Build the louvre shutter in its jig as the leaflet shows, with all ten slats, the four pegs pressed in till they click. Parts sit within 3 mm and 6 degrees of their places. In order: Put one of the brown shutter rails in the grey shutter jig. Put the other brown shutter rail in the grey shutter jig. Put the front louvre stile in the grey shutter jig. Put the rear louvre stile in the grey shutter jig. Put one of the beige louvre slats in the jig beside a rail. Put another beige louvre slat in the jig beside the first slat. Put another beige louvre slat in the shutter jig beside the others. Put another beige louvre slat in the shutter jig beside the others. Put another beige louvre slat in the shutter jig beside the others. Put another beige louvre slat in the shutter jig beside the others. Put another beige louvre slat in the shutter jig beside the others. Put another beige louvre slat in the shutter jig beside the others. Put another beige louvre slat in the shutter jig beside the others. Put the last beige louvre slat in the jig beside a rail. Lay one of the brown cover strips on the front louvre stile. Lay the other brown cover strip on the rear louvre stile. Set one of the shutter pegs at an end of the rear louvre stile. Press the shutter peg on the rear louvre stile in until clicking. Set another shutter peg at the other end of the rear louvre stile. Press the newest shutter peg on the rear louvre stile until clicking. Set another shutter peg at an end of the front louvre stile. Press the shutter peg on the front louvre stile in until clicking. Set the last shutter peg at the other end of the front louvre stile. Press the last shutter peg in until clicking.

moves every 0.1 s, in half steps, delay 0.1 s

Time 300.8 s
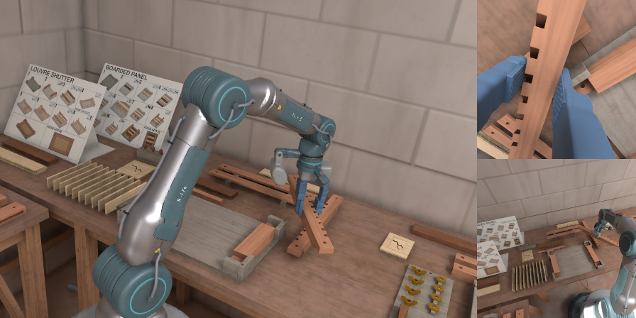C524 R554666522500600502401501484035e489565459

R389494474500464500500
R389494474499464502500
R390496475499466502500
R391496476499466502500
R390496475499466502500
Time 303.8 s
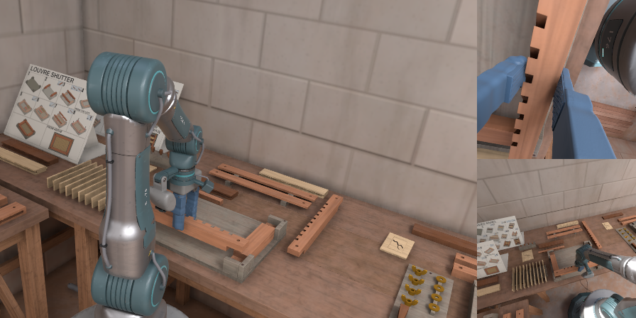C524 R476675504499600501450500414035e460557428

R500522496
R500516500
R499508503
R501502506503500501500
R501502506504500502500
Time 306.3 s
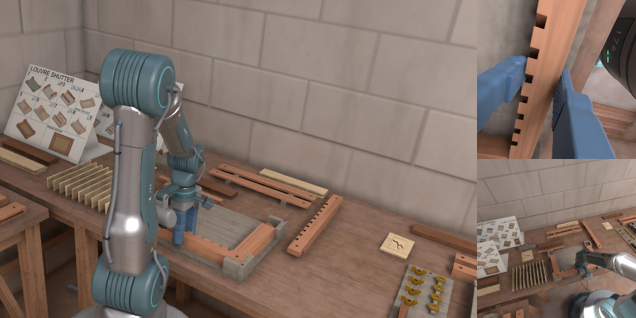C524 R476686504498600501450499413035e462557437

hold
R499500498500500500510
R499498498499500498509
hold
hold
hold
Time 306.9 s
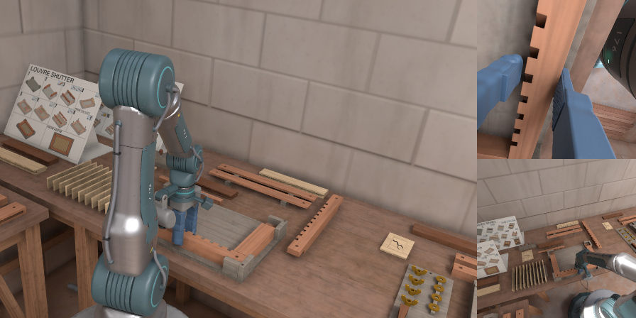C524 R476686504499600501450500413044e462557437

hold
R500482496
R499462494
R501434495
R510416501500504500500
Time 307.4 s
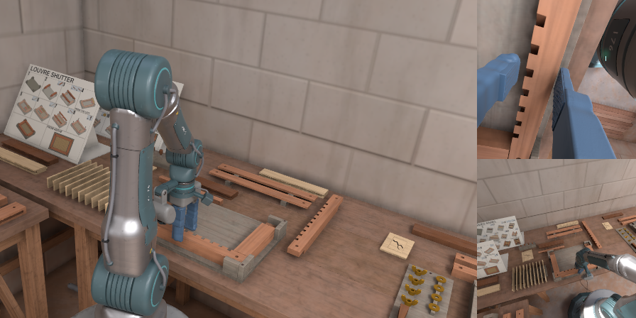C524 R476679503499600501450500413044e460557430

R536424514500516500500
R565448527498530501500
R583476537498538501500
R588492540500540500500
R589498537500540497500
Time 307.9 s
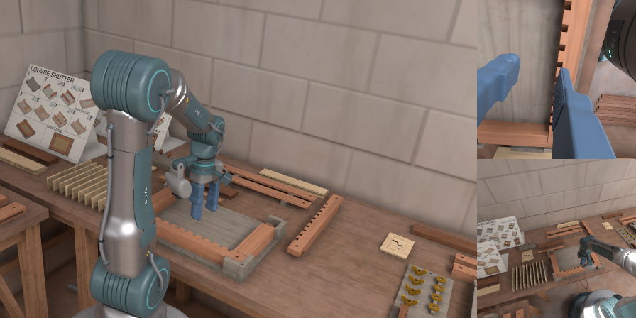C524 R492668511498600501430499428044e462557434

R589498537500540497500
R587498538500540497500
R589500538501542498500
R590500538501542498500
R589500538501540498500
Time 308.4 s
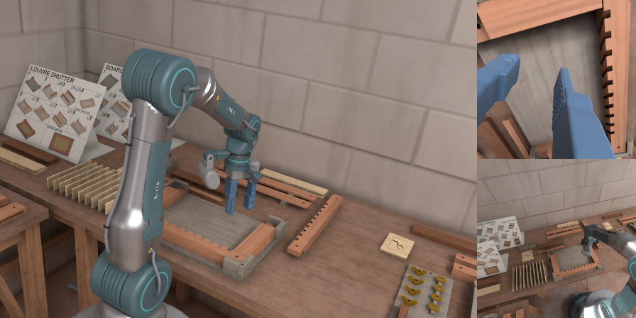C524 R515668521498600501409499458044e472559449

R588500539499540497500
R588500540501540498500
R589498539501540498500
R586498537501540496500
R588498537501540496500
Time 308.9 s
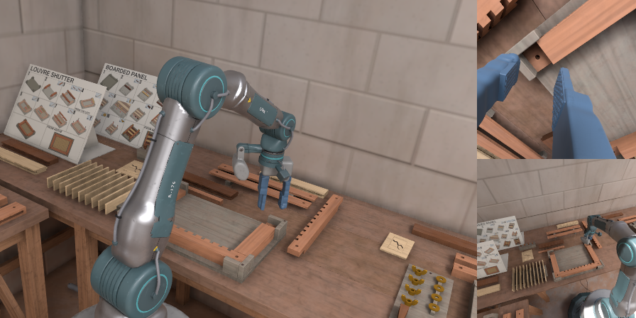C524 R538667532499600501400499493044e486565462

R586498538500540498500
R586498538500540498500
R585500538502540498500
R585498538502540498500
R584500538502540498500
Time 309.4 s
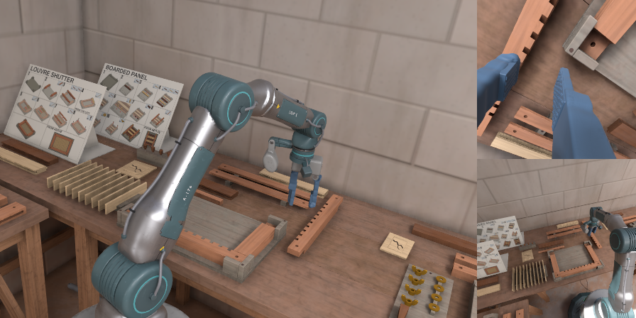C524 R561667542499600501404499529044e501576474

R579518534501536498500
R567538530501532497500
R541548518501520497500
R516544509501508497500
R500526500
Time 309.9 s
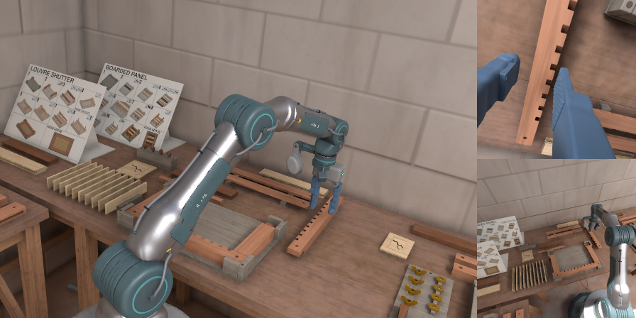C524 R576676549500600501413499550044e511587482

hold
hold
hold
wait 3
R495496499
hold
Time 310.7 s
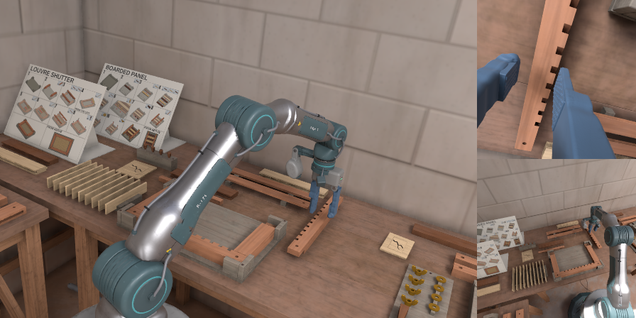C524 R575678549501600501413500550044e511587482

hold
hold
R497514499
R498532501
R498542501
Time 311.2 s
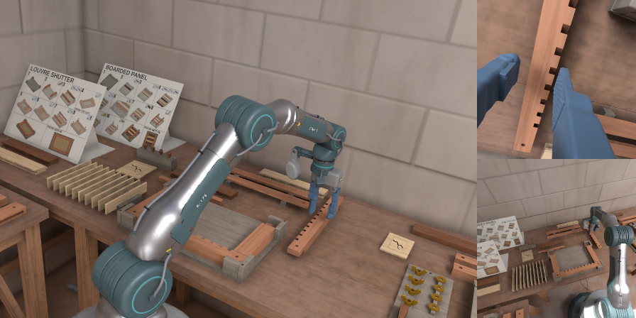C524 R575681549501600501413500550044e512588483

R497540499501500502500
R499530498
R501522497
R501510497
hold
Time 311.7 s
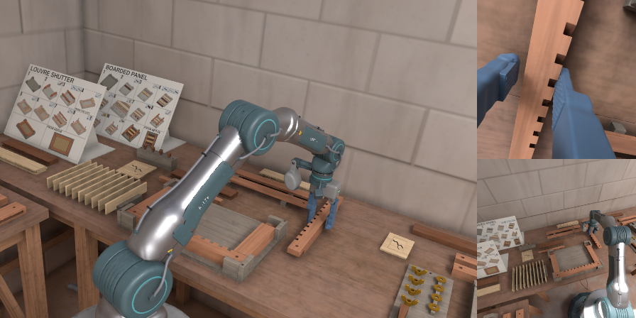C524 R576689549500600502413499550044e514591484

hold
R499496498499500498480
hold
R497498499
hold
hold
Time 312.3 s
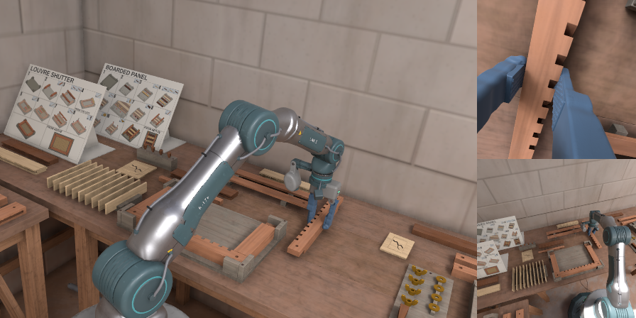C524 R576689549500600501413500550035e514591485

hold
R496470498
R496438498
R496404498
R489394497500496500500
R470410496500482500500
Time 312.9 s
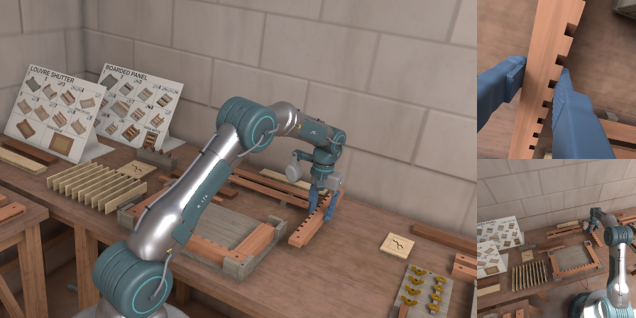C524 R575676549500600501413500550035e511586482

R451436498500470500500
R438466498500464500500
R434486498500462500500
R434496498500460500500
R435496497500462500500
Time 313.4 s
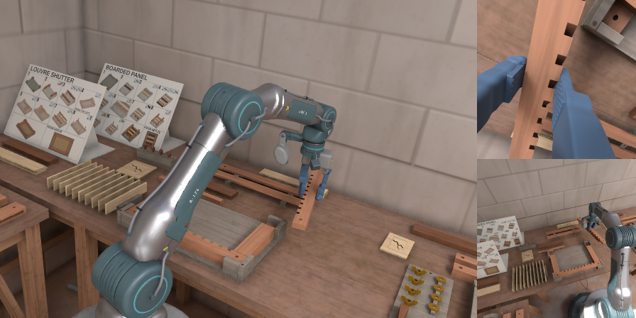C524 R562666548500600502403500523035e501577477

R435494499498462500500
R435496498498462500500
R434496500500460500500
R434496499500462500500
R434494498500462500500
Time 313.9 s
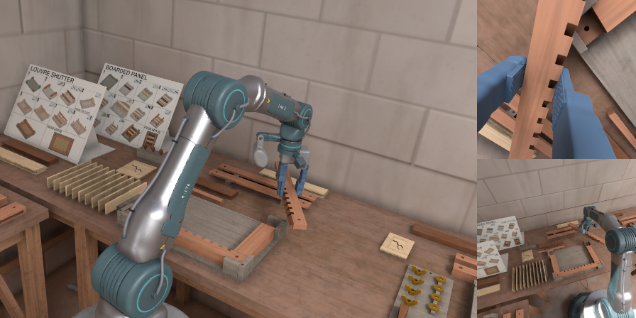C524 R545666548500600501401500487035e491572474

R434496497500462502500
R435496497500462502500
R435496499500462500500
R434496498500460500500
R435496498500462500500
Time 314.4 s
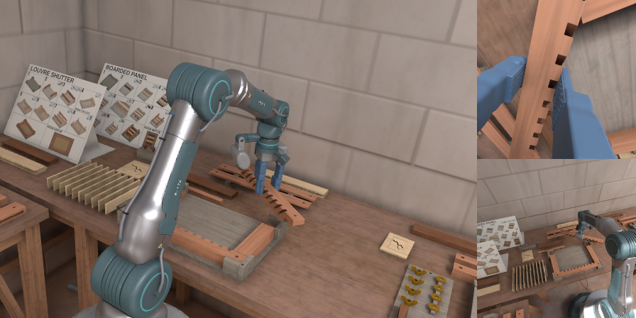C524 R529666548500600501411500454035e483568470

R436496500500462500500
R435496500500462500500
R434496497500462500500
R435498498500462500500
R438508499500462500500
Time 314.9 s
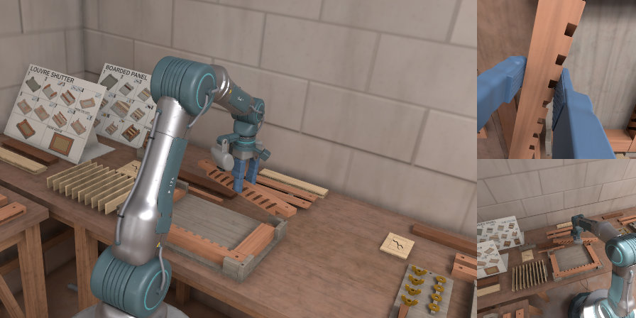C524 R514666548500600501431501428035e477565468

R445520499501466502500
R462534498501478502500
R482538497
R496526498500498500500
hold
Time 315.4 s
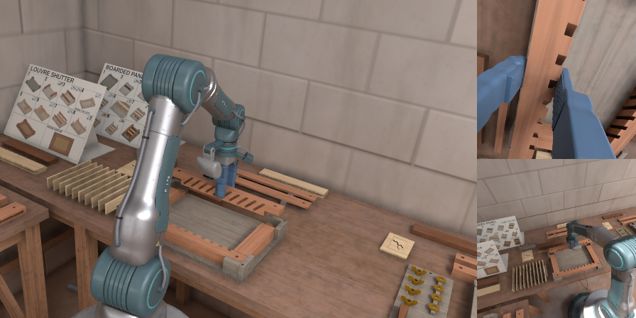C524 R502674548500600501450500414035e474565469

R499494498500500500500
R499494498
hold
hold
hold
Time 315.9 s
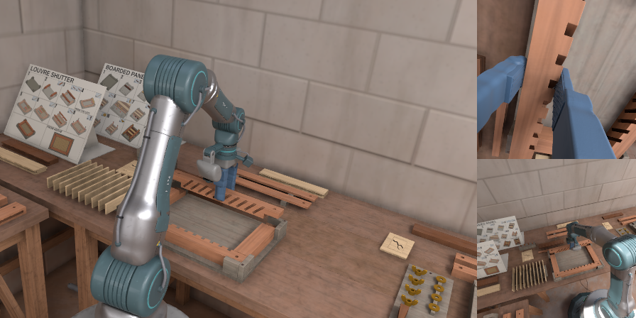C524 R502674548500600500450500413035e474565469

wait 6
R499508503
R497520506503500501500
R496524505
R496516500501500502500
R494508494
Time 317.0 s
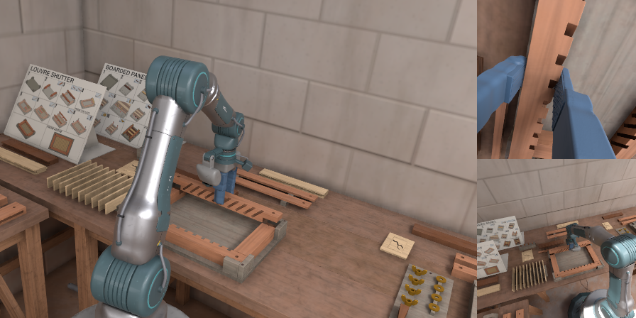C524 R502679549499600501450500413035e475566471

R493504492501500502500
R494502494
R496502498502500503500
R500502504
R502502508
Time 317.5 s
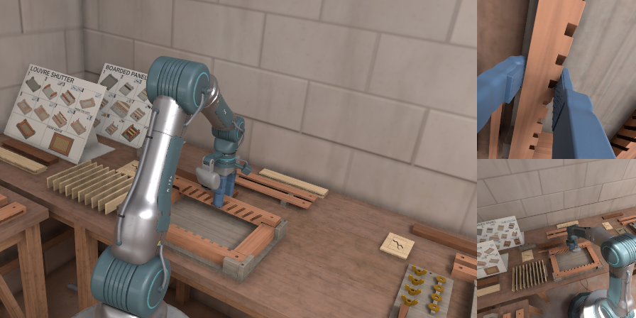C524 R501680548496600502450500413035e476567471

R504502507503500501500
R503504501
R503502494
R502502487
R500502488
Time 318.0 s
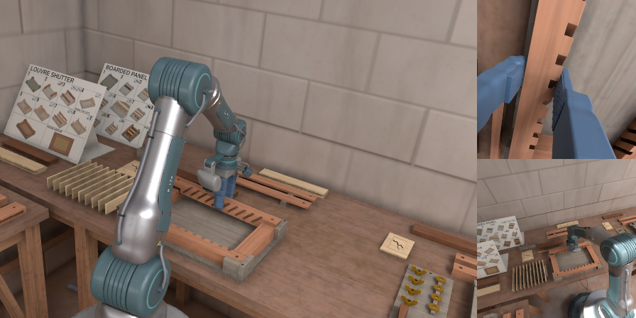C524 R502682548496600503451501413035e476567472

R502504492499500498500
R506504499
R509502504
R506504503499502498500
R505508501498500497500
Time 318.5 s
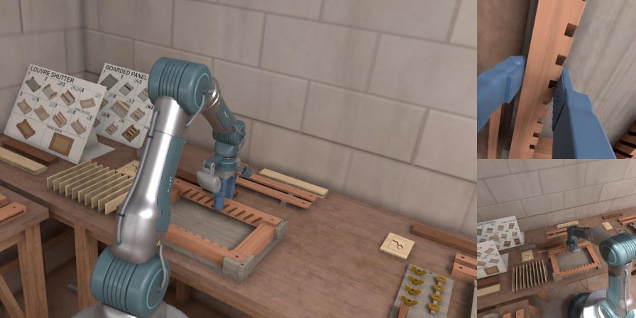C524 R502683549498600502450500413035e476567473

R503508501
R503508501
R500510500
R500510500
R499504498499500498500
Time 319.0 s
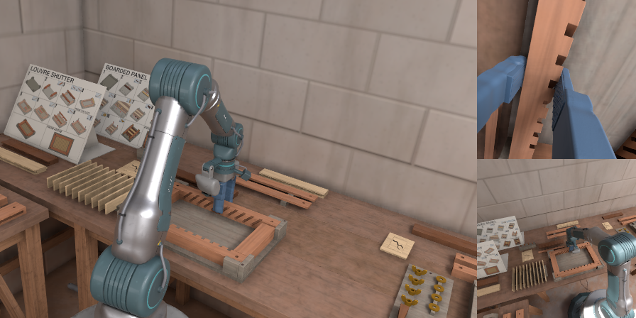C524 R502686549499600501450500413035e476568474

hold
hold
R499496498500500500500
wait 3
R499498498500500500510
R499498498500500500509
hold
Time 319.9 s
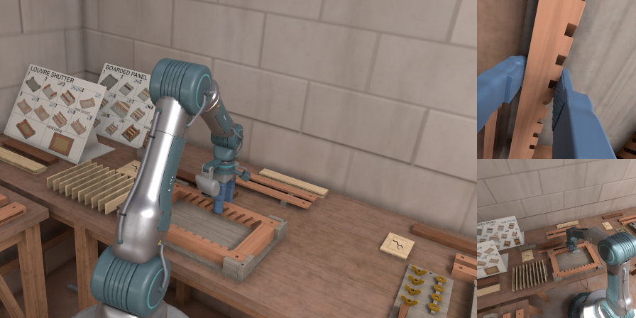C524 R502686549499600501450500413045e476568474

hold
hold
hold
R498482497
R497464495
R497434495
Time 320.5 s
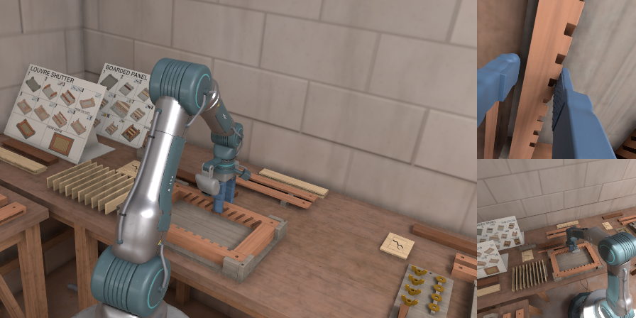C524 R501683548499600501450500413044e476567473

R492416498499504498470
R473422502499518498500
R452446505500530500500
R439474508500536500500
R434490509500538500500
